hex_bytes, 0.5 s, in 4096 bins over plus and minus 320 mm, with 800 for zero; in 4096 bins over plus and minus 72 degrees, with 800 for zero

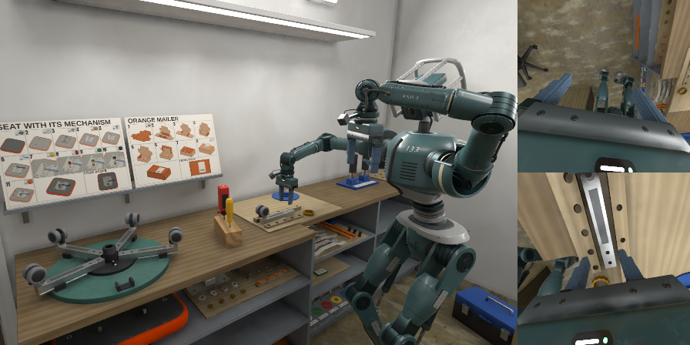R 138 524 1483, -2 100 -1, -63 -1 78, 52. L 304 206 904, 0 100 0, -27 0 96, 110. Base. Camera 1408, 0 25 97, 100 -1 0

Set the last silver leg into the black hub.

7C57FB87580A7E1800861800800800800800800000800800800
